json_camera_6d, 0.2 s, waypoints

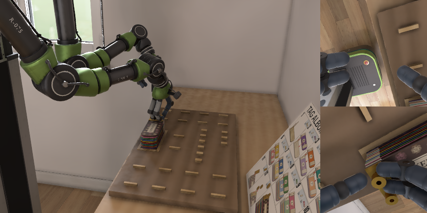R 6 46 1237, -1 93 38, -58 30 -76, 12, tips 0 -15 128, 12 12 129, -12 17 130. L -42 -84 1427, -1 93 37, 84 21 -51, 53, tips 0 36 133, 12 -35 134, -12 -35 134. Base. Camera 583, 1 -93 -37
{"right": {"position": [0.006, 0.046, 1.237], "rotation": [0.813, 0.228, -0.537, -0.583, 0.298, -0.756], "gripper": 0.012, "thumb": [0.000, -0.015, 0.128], "index": [0.012, 0.012, 0.129], "middle": [-0.012, 0.017, 0.130]}, "left": {"position": [-0.042, -0.084, 1.427], "rotation": [0.548, -0.303, 0.780, 0.837, 0.211, -0.506], "gripper": 0.053, "thumb": [0.000, 0.036, 0.133], "index": [0.012, -0.035, 0.134], "middle": [-0.012, -0.035, 0.134]}, "base": [0.000, 0.000, 0.000]}

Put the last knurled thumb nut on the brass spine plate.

{"right": {"position": [0.004, 0.046, 1.236], "rotation": [0.923, 0.150, -0.354, -0.384, 0.336, -0.860], "gripper": 0.013, "thumb": [0.000, -0.015, 0.129], "index": [0.012, 0.012, 0.130], "middle": [-0.012, 0.017, 0.130]}, "left": {"position": [-0.043, -0.084, 1.427], "rotation": [0.548, -0.303, 0.780, 0.837, 0.210, -0.506], "gripper": 0.054, "thumb": [0.000, 0.036, 0.133], "index": [0.012, -0.035, 0.134], "middle": [-0.012, -0.035, 0.134]}, "base": [0.000, 0.000, 0.000]}
